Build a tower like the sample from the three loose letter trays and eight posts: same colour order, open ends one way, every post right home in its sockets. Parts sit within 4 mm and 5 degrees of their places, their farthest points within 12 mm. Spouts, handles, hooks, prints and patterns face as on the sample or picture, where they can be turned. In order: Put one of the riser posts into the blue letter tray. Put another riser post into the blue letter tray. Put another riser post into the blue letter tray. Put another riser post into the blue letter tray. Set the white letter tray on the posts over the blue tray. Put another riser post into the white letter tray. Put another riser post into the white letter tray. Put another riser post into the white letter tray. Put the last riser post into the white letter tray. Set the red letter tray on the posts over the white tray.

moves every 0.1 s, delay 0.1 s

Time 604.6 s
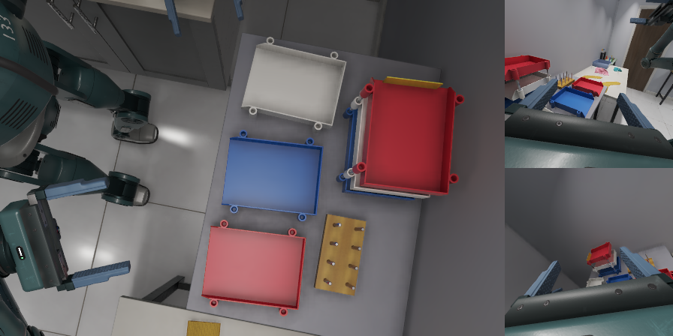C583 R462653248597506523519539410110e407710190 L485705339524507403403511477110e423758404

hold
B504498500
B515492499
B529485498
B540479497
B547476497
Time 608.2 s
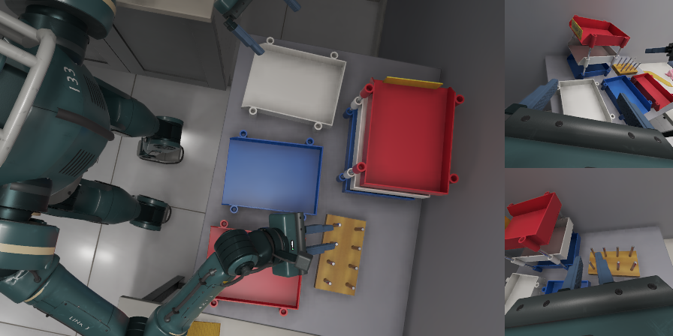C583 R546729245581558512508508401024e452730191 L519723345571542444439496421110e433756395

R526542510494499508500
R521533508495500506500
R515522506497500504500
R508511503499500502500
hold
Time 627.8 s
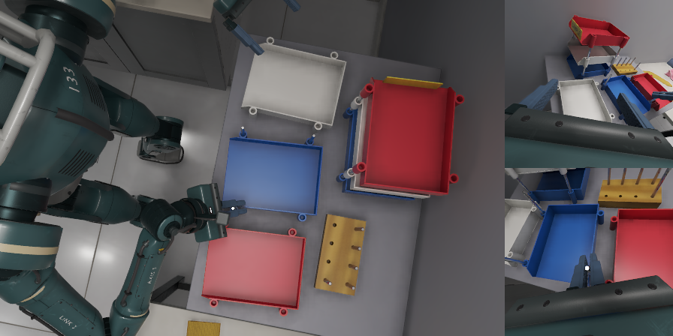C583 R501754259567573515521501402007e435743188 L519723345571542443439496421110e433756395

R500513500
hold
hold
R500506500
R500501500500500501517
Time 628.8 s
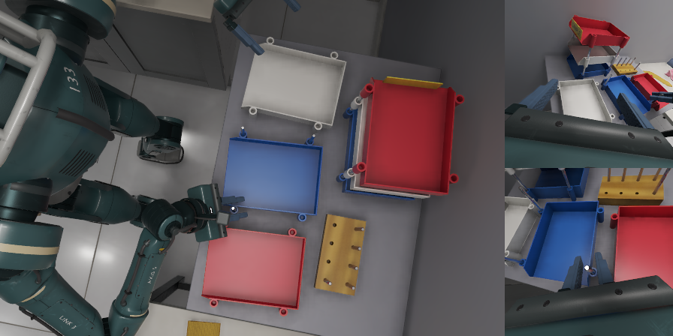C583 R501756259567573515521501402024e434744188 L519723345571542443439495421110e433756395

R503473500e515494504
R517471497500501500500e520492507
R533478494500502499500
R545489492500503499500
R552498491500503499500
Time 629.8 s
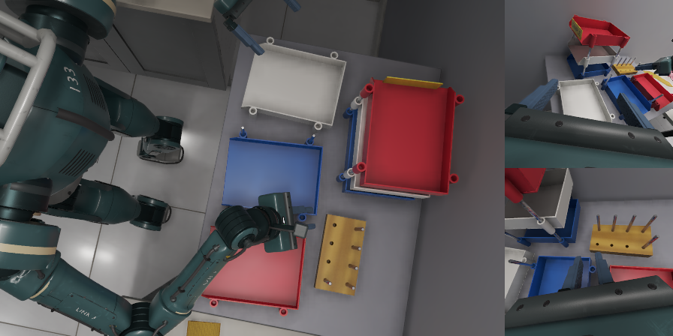C583 R540745253569571510514501401024e453736197 L519723345571542443439495421110e433756395

R554503491500503498500
R554504490500503498500
R550508491500503499500
R536520494500503499500
R519531497500503498500
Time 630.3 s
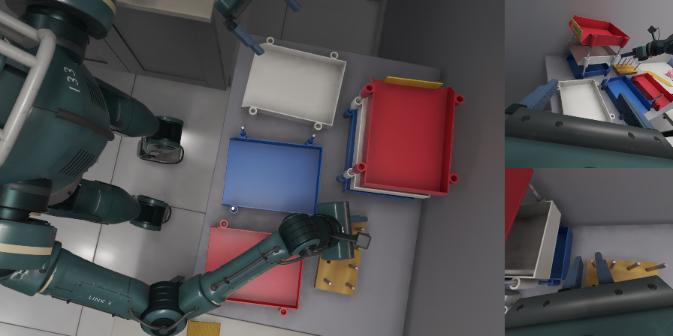C583 R568748249571570507508501400024e465728208 L519723345571542443439495421110e433756395

R509532499
R504525500
R501514500
hold
hold
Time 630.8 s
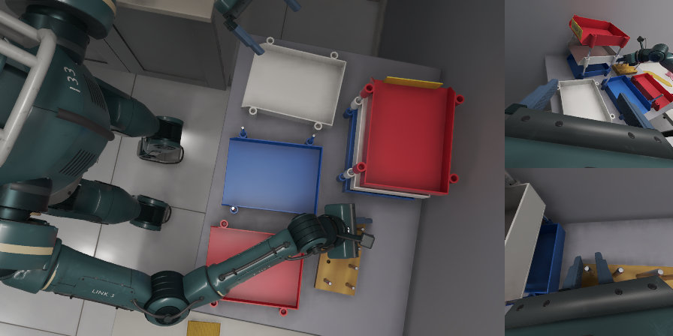C583 R572760248572569505506501400024e465731213 L519723345571542443439495421110e433756395

hold
R500500500500500500476
hold
hold
hold
hold
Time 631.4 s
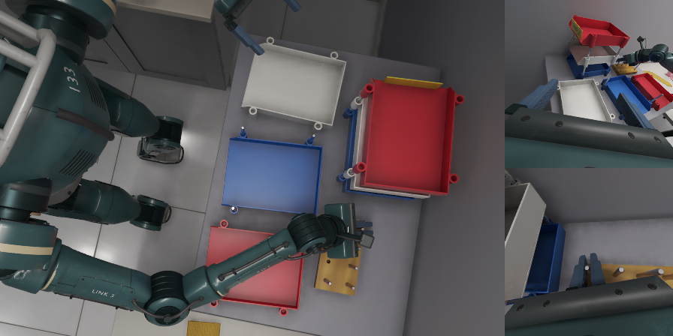C583 R572760249572569505506501400007e465731213 L519723345571542443439495421110e433756395

hold
R500497500
R500483500e503496500
R498468500e504492497
R487467503500499500500
R474475506500498500500
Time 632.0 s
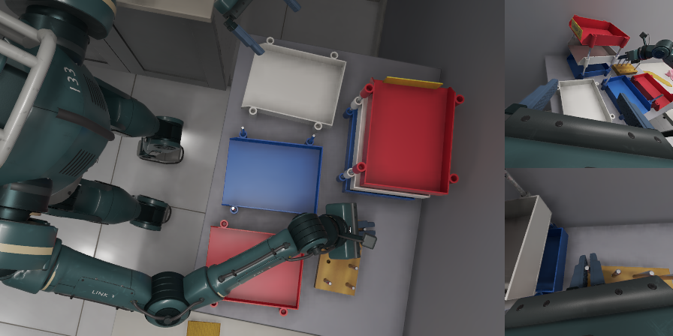C583 R572753249572569505506501400007e466729212 L519723345571542443439495421110e433756395

R462489508500497501500
R457498509500497501500
R454503510500498500500
R455503510500498500500
R465503508e484512491
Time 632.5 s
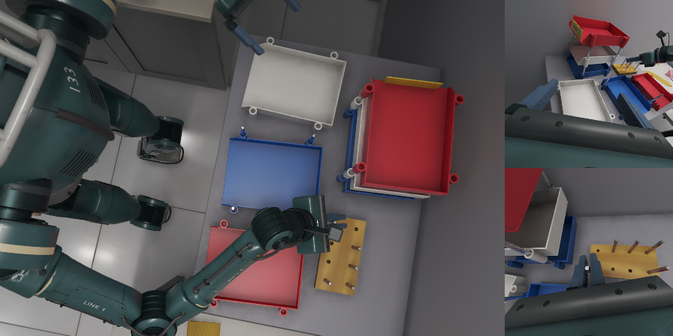C583 R552747253572569508510501401007e458734202 L519723345571542443439495421110e433756395

R476503506500499501500
R488505503
R496506501
R500504500
R500502500
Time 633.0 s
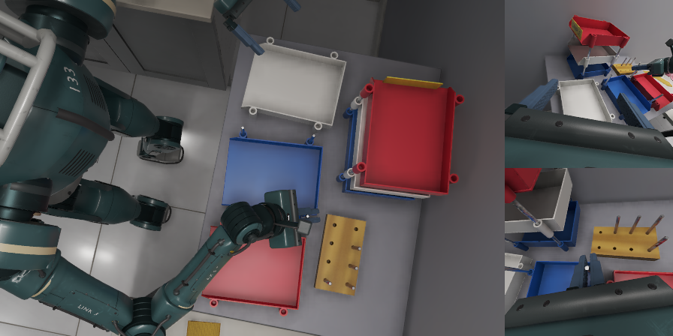C583 R541748255571569509512501401007e453738199 L519723345571542443439495421110e433756395

hold
hold
R500504500
R500508500
R500511500
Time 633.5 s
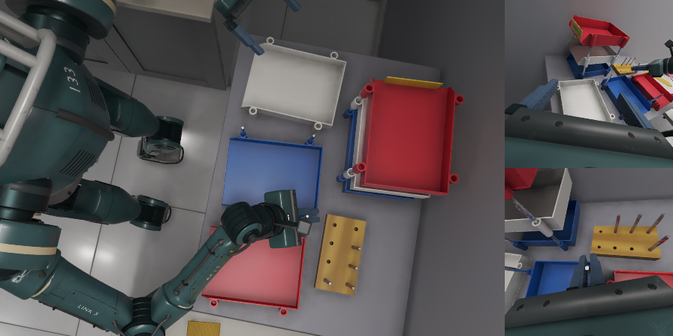C583 R541750255571569509512501401007e453738199 L519723345571542443439495421110e433756395

R500512500
R500512500
R500514500500499501500
R500519500
R500519500500500502500
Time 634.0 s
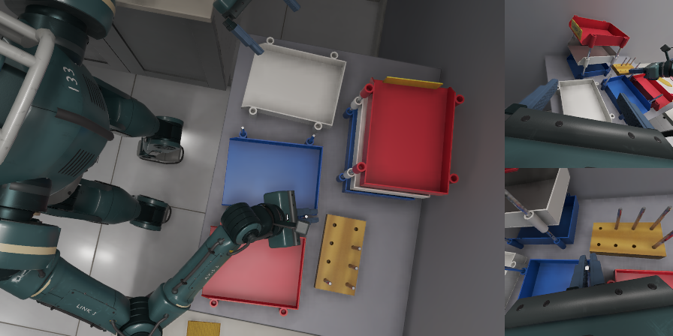C583 R541754255572569510513501401007e451740199 L519723345571542443439496421110e433756395

R500514499
hold
hold
R500508500 L506508500502498502460
R500502500500500501517 L510516501503495505460
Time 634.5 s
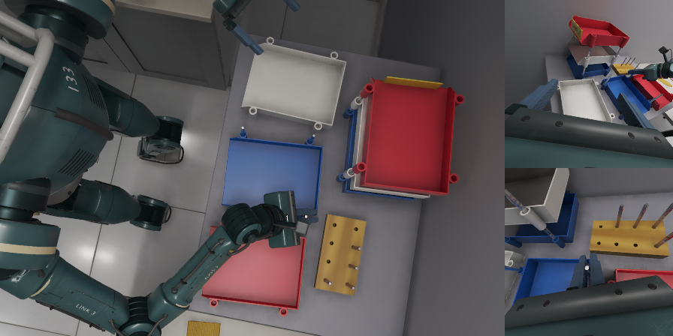C583 R541756255572569510513501401007e450740199 L519723345571542444440496420110e433756395

R500500500 L515524503504492508460
R500497500 L517530504506490509460
R500482500 L518534505507489510460
R498467499500501500516 L519535505507489510460
R491460493500503500500e507489497 L519534505507489510460
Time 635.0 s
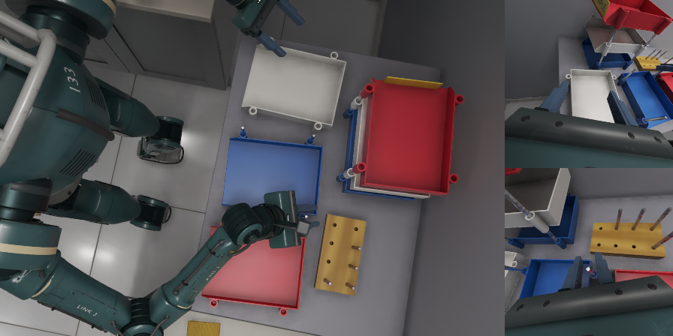C583 R541751255571569510513501401028e452739199 L527738347571558461454495411068e436755395

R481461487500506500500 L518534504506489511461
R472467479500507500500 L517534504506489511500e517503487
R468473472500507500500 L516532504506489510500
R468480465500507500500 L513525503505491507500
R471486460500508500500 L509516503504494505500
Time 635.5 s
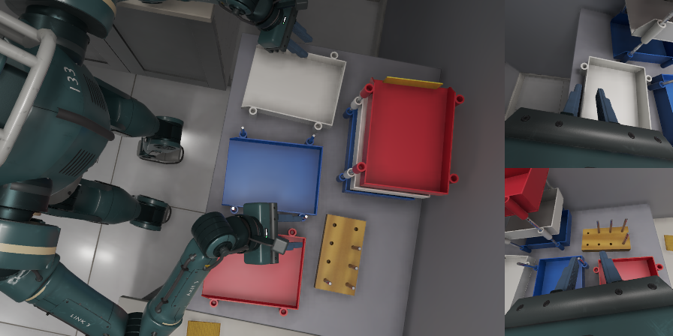C583 R530734246572569503503501400040e451734192 L536754349565573480472498404028e445756389

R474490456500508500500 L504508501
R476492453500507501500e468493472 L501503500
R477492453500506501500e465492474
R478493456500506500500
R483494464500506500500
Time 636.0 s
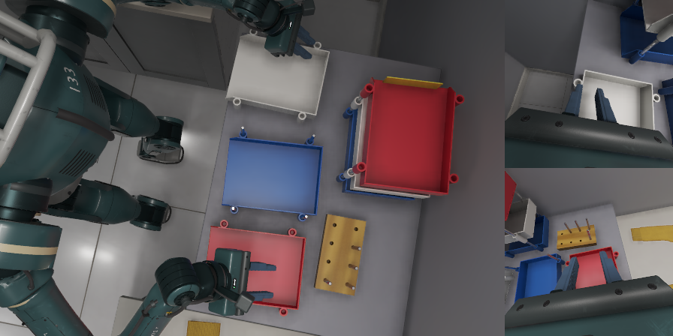C583 R515727220572569493489501401040e435729177 L539759350563577486477501403025e447756388

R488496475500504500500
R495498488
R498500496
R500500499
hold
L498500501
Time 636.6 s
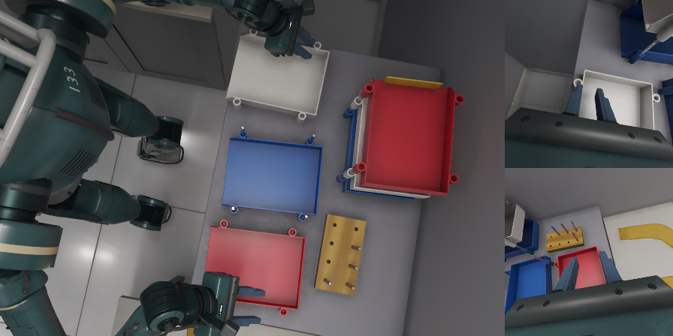C583 R511726211572569490485501401040e425725171 L539759350563577486477501403025e447756388

L490499506500499500500
L481498511
L478498514500499500500
L480498513500499499500
L488499507
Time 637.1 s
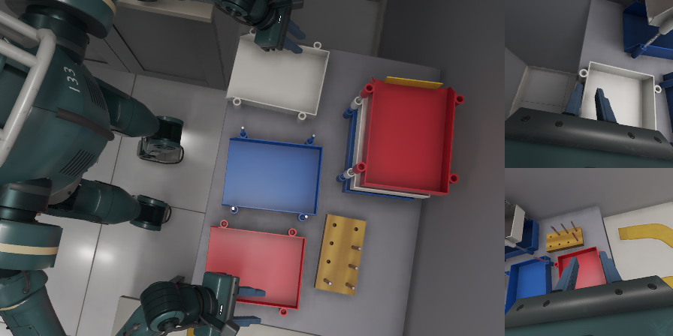C583 R511726211572569490485501401040e425725171 L532758354563577487479500402025e441756392

L496500502
hold
hold
L500512500
L499523500
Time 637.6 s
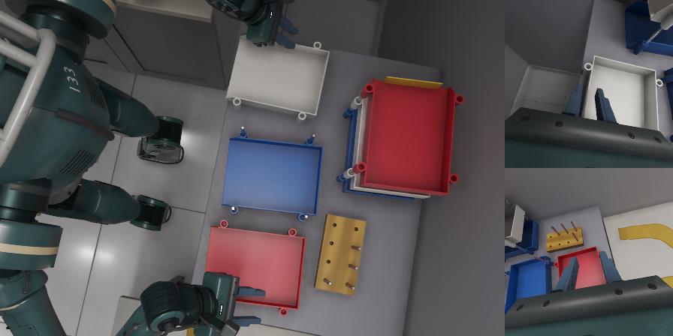C583 R511726211572569490485501401040e425725171 L529758356564576487479501402025e437756393

L499527500
L500524501
L500515500
L500505500
hold
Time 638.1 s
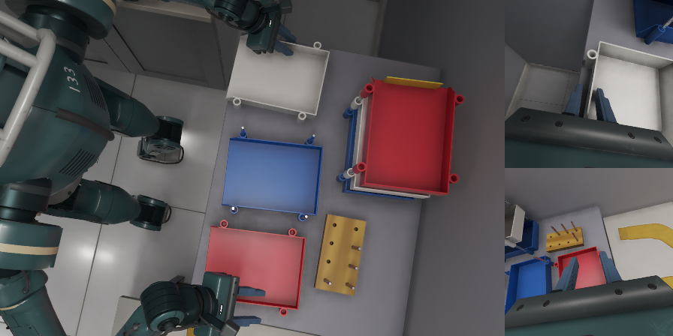C583 R511726211572569490485501401040e425725171 L529769356564576487479500402025e431758392

L500500500500500501476
hold
hold
hold
hold
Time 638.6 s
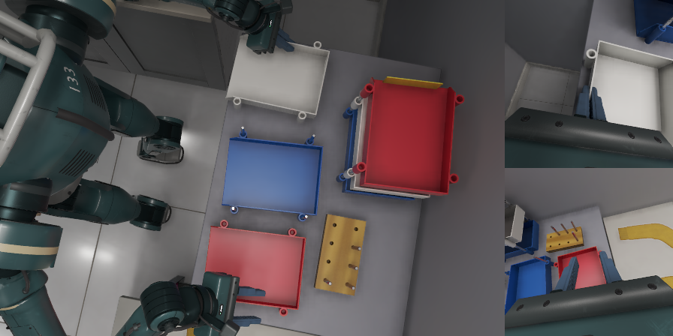C583 R511726211572569490485501401040e425725171 L529769356563577487479500402003e432758392

hold
L500497500e500502497
L500487500e505501498
L500473499
L500459498
L500449494
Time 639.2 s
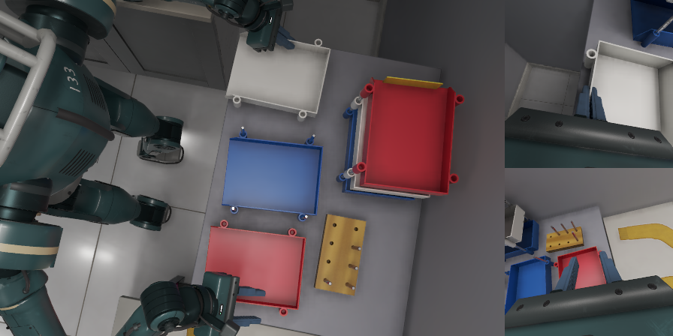C583 R511726211572569490485501401040e425725171 L529764356563577487479501402002e434758392

L500447484e541485504
L499452473499499500500e545476507
L497463461499498500500e547471505
L496476453499497500500e545474496
L496488447499497500500e543478486
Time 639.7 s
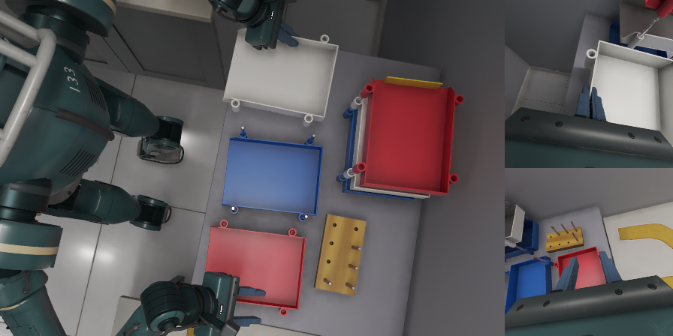C583 R511726211572569490485501401040e425725171 L528739345563577488481501402002e456747395

L496496444499497500500e540482478
L495500444499497500500e538483472
L495501444499498500500e536482468
L495503443499498500500e533481465
L495504446499498501500e529480463
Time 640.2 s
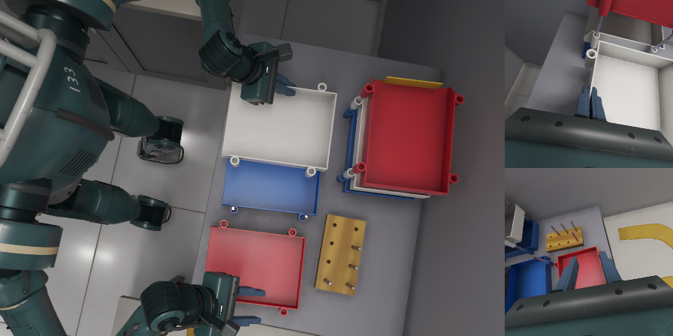C583 R511726211572569490484501401040e425725171 L526737316564576492487501401002e479736382

L496504457499498501500e522483470
L497504469e514487479
L498504483e507492491
L499504495e502495501
L500503500499500500500e502494505
